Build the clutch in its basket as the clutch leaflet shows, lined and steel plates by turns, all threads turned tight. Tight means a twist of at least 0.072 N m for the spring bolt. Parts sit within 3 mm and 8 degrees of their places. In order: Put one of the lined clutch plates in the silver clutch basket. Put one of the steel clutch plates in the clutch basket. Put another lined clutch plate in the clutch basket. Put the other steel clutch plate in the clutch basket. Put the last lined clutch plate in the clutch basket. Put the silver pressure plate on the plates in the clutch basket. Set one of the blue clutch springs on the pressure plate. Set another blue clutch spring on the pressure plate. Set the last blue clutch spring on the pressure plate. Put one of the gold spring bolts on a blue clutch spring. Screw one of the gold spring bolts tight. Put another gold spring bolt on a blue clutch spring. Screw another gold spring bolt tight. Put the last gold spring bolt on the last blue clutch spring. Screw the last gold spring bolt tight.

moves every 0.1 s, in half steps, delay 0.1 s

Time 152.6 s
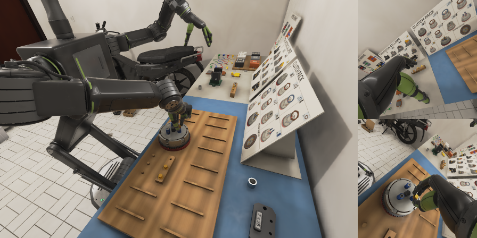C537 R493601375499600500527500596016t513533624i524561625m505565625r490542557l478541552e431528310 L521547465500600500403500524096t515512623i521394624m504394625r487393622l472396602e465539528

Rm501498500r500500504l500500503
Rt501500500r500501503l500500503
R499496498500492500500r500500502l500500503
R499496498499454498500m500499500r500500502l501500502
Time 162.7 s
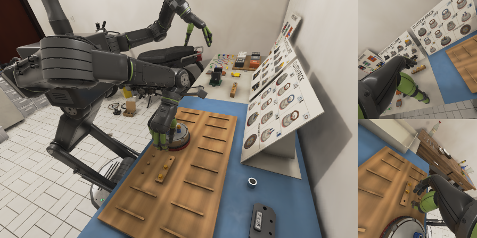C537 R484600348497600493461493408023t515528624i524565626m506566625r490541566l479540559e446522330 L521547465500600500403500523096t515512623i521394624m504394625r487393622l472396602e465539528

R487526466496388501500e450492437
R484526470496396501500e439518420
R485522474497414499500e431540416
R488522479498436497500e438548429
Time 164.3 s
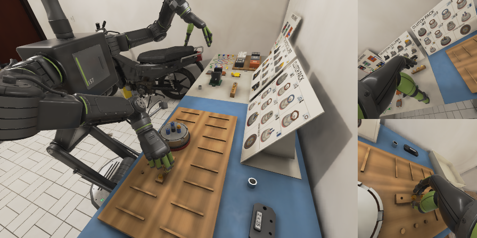C537 R480615339506599491560489421023t515528624i524565626m506566625r490541566l479540559e427531306 L521547465500600500403500524096t515512623i521394624m504394625r487393622l472396602e465539528

hold
R497500499
hold
hold
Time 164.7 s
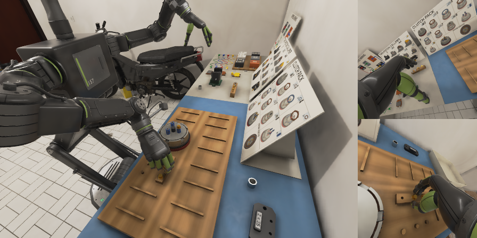C537 R481616339506599491560489421023t515528624i524565626m506566625r490541566l479540559e426534305 L521547465500600500403500523096t515512623i521394624m504394625r487393622l472396602e465539528

hold
Ri500494500m500495500
hold
Ri500494500m500495500
Ri500494500m500495500
Ri500494500m500495500
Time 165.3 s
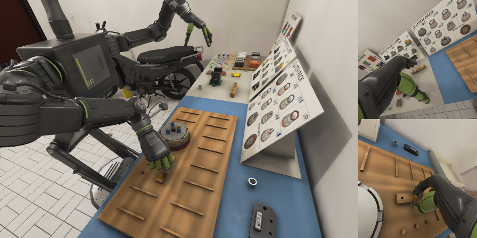C537 R481616339506599491560489421018t515528624i524559626m506561625r490541566l479540559e426534305 L521547465500600500403500523096t515512623i521394624m504394625r487393622l472396602e465539528

Rm500495500
Ri499499499m500495500
Rm500495500
Rm500495500
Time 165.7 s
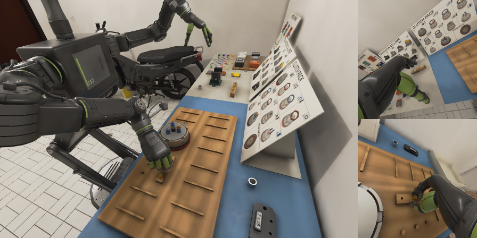C537 R481616338507599491560489421014t515528625i524556626m506556625r490541566l479540559e426534305 L521547465500600500403500524096t515512623i521394624m504394625r487393622l472396602e465539528

Rt501507499i500495499m500498499
Rt501511497i499493498m500497497r500500497l500500498
Rt501511497i499493498
R497498502t501510498i498492498m499495498r500500497l500500497
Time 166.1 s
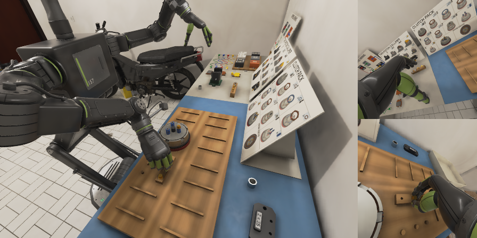C537 R481616338507599491560489421007t515532624i524555625m506553625r490541565l479540559e426534305 L521547465500600500403500524096t515512623i521394624m504394625r487393622l472396602e465539528

R498492501t501511498m499494498r500500497
R498480504500496500500t501512497i498491497m499493497l501501498
R498462511500490500500t502514495i498489496m500492496r500500497l501501498
R499448527500480500500t502515495m500491496l500501498
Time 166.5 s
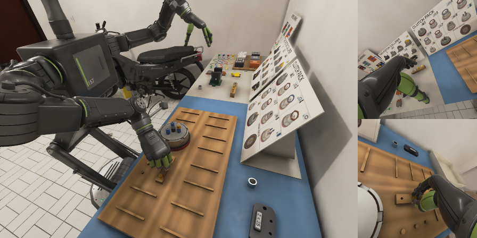C537 R481614339506599491561489421005t515534624i524554626m506553625r490541561l479540556e426533305 L521547465500600500403500523096t515512623i521394624m504394625r487393622l472396602e465539528

R502440547500466500500t502516495i497489496r500501497l500500498
R505438562500454500500
R507440568500450500500r500501498l500501498
R508446569500448500500
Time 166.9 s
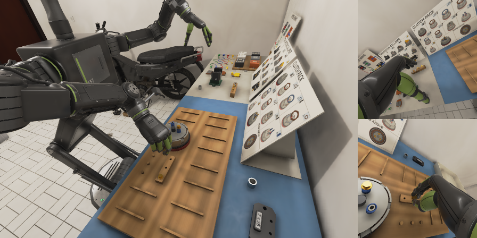C537 R481602348508599493578489438003t515534624i525552626m507553626r490541558l479540553e424526305 L521547465500600500403500523096t515512623i521394624m504394625r487393622l472396602e465539528

R506458570500448500500
R506472570500448500500r500501498l500500499e504478509
R507486568502448499500e506488508
R507494568502448499500e510496508
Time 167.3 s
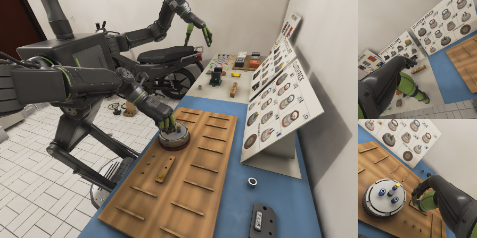C537 R483594363510599496595490472003t514534624i525552626m507553626r490542557l478542552e424521306 L521547465500600500403500523096t515512623i521394624m504394625r487393622l472396602e465539528

R507500568500446500500e514500510
R506502563500450500500e516500513
R504506553502458499500e515502512
R502510539502470499500e514508507
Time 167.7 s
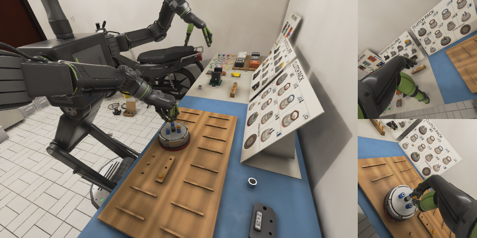C537 R485594378510599500599490510003t514534624i525552626m507553626r490543556l478541551e427520309 L521547465500600500403500523096t515512623i521394624m504394625r487393622l472396602e465539528

R500518522502484499500e513514505
R497518507
R497510499
R499502498500500500500
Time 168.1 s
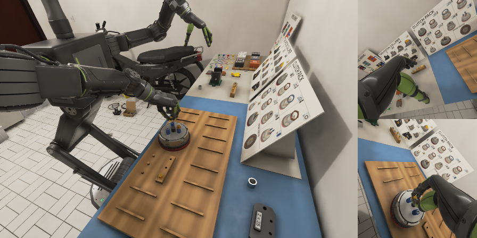C537 R486597384510599502596489524003t514535624i525552626m507553626r490543556l478541551e429522310 L521547465500600500403500524096t515512623i521394624m504394625r487393622l472396602e465539528

hold
hold
R498500497
R497502492
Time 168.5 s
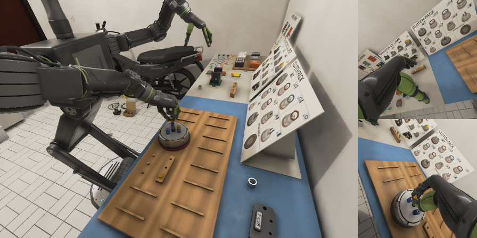C537 R486597384510599502596489525003t514535624i525552626m507553626r490543556l478541551e430522310 L521547465500600500403500524096t515512623i521394624m504394625r487393622l472396602e465539528

hold
R498504497
R497506499
R497506499
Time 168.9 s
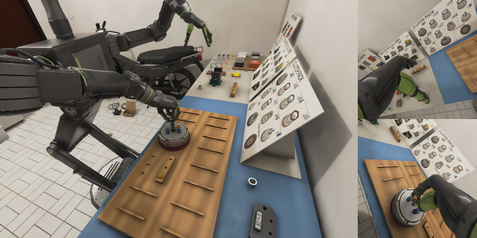C537 R486599383510599502596489525003t514535624i525552626m507553626r490543556l478541551e429523310 L521547465500600500403500523096t515512623i521394624m504394625r487393622l472396602e465539528

R497504499
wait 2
R499502498
R501502497
hold
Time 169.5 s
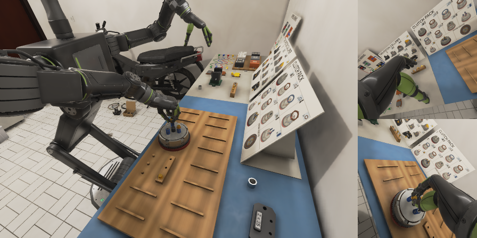C537 R486599383511599502596489525003t514535624i525552626m507553626r490543556l478541551e429523310 L521547465500600500403500523096t515512623i521394624m504394625r487393622l472396602e465539528

R498502497
R495502496
R493502497
hold
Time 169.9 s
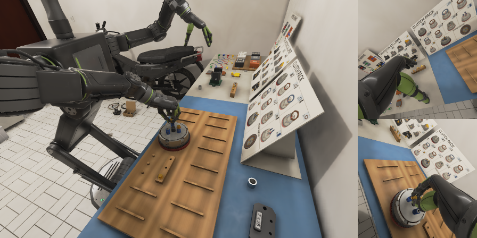C537 R486599383511599502596489525003t514535624i525552626m507553626r490543556l478541551e429523310 L521547465500600500403500523096t515512623i521394624m504394625r487393622l472396602e465539528

R494502499
hold
R496504501
hold
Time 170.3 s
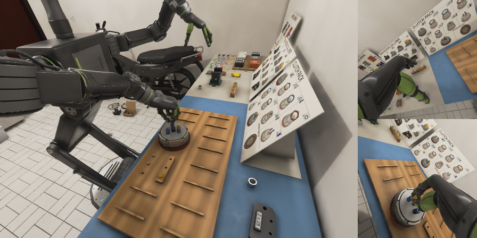C537 R486599383511599502596489524003t514535624i525552626m507553626r490543556l478541551e429523310 L521547465500600500403500524096t515512623i521394624m504394625r487393622l472396602e465539528

hold
R496502501
R494502502
R495502503
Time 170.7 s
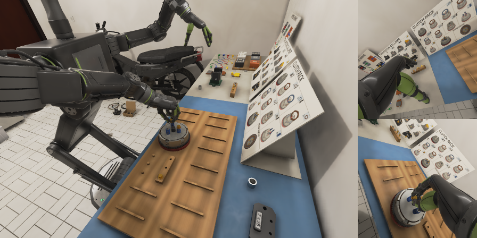C537 R486599383511599502596489524003t514535624i525552626m507553626r490543556l478541551e429523310 L521547465500600500403500524096t515512623i521394624m504394625r487393622l472396602e465539528

R497502502
R498502501
R501502502
R502502499
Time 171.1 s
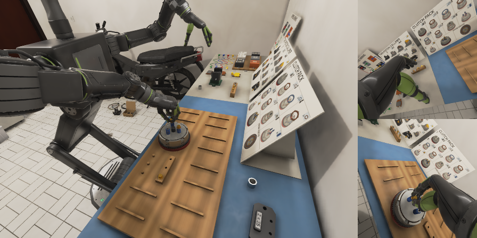C537 R486599383511599502596489524003t514535624i525552626m507553626r490543556l478541551e430523310 L521547465500600500403500524096t515512623i521394624m504394625r487393622l472396602e465539528

hold
hold
R498504497
hold
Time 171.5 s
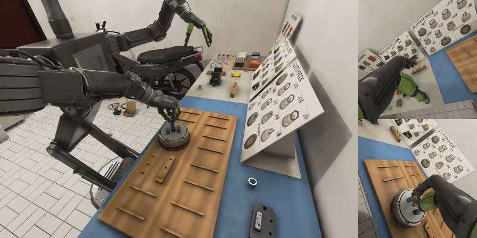C537 R486599384511599502596489525003t514535624i525552626m507553626r490543556l478541551e430523310 L521547465500600500403500523096t515512623i521394624m504394625r487393622l472396602e465539528

hold
R499502496
hold
R498502494
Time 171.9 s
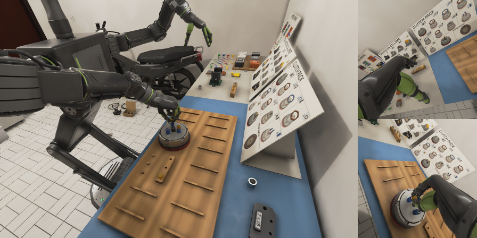C537 R486599383511599502596489525003t514535624i525552626m507553626r490543556l478541551e430523310 L521547465500600500403500523096t515512623i521394624m504394625r487393622l472396602e465539528

R496502493
R494502494
R492502496
R492502498
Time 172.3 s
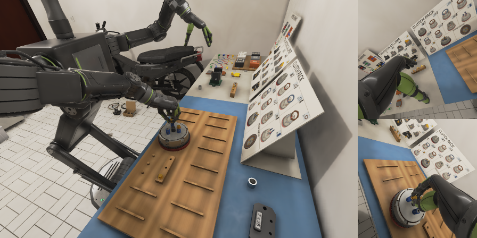C537 R486599383511599502596489525003t514535624i525552626m507553626r490543556l478541551e429523309 L521547465500600500403500524096t515512623i521394624m504394625r487393622l472396602e465539528

R493502500
hold
R494504502
hold
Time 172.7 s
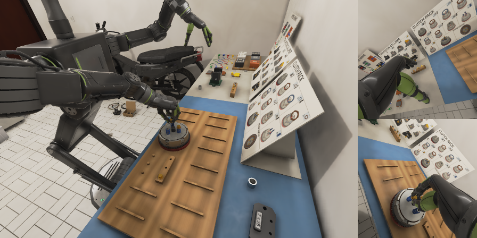C537 R486599383511599502596489524003t514535624i525552626m507553626r490543556l478541551e429523309 L521547465500600500403500524096t515512623i521394624m504394625r487393622l472396602e465539528

hold
hold
R496502501
R494502502
R495502503
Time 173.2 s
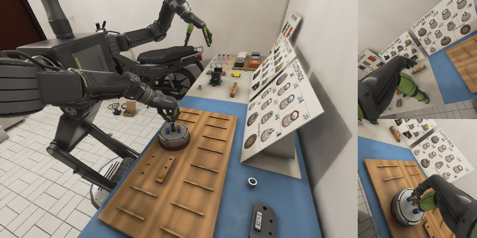C537 R485599383511599502596489524003t514535624i525552626m507553626r490543556l478541551e429523310 L521547465500600500403500523096t515512623i521394624m504394625r487393622l472396602e465539528

R498502504
R499502503
R501502502
R502502499
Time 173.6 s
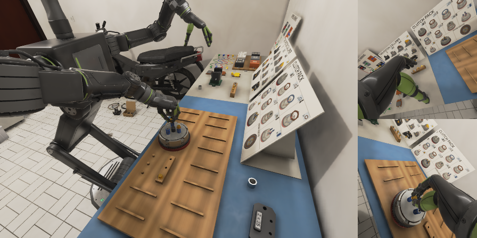C537 R486599384511599502596489524003t514535624i525552626m507553626r490543556l478541551e430523310 L521547465500600500403500523096t515512623i521394624m504394625r487393622l472396602e465539528

R503502498
R499502496
R497504495
hold
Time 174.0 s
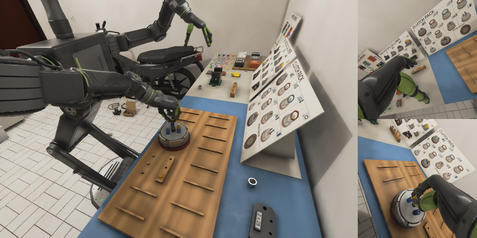C537 R486599384511599502596489525003t514535624i525552626m507553626r490543556l478541551e430523310 L521547465500600500403500523096t515512623i521394624m504394625r487393622l472396602e465539528

hold
R498502497
R498500494
R497500492
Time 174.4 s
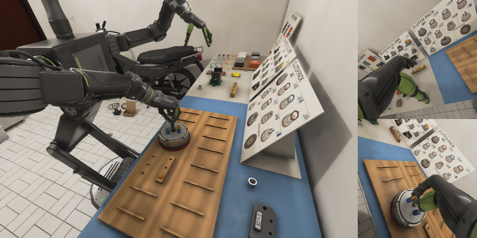C537 R486599383511599502596489525003t514535624i525552626m507554626r490543556l478541551e430524310 L521547465500600500403500523096t515512623i521394624m504394625r487393622l472396602e465539528

R494498492
R492498491
R490500492
R489500495t501514495m498489494
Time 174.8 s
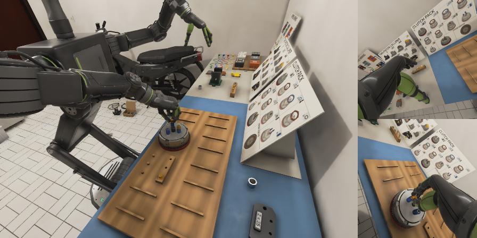C537 R486599383511599503596489525003t515536624i525554626m507554627r490543556l478541551e429524309 L521547466500600499403500523096t515512623i521394624m504394625r487393622l472396602e465539528

R489500498t501515495i496487496m498487494
R492502498
R494502499
R494502499t502515495i496486495
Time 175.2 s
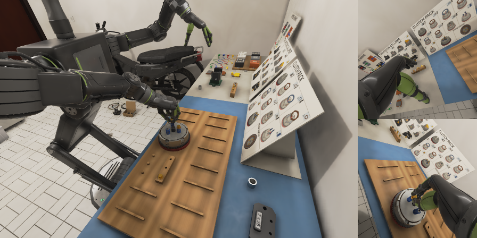C537 R486599383511599503596489525000t515538623i526554627m505553627r490543556l478541551e429524309 L521547465500600500403500524096t515512623i521394624m504394625r487393622l472396602e465539528

hold
hold
hold
R496500501501548504500e537500533
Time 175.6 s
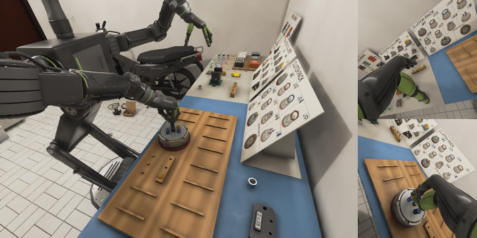C537 R486599383511599502596489524000t514539623i527552626m505553627r490543556l478541551e429524310 L521547465500600500403500524096t515512623i521394624m504394625r487393622l472396602e465539528

R497500502503596508500
R498500504503616508500e586504596
R498500504503620508500
R498500501504620507500
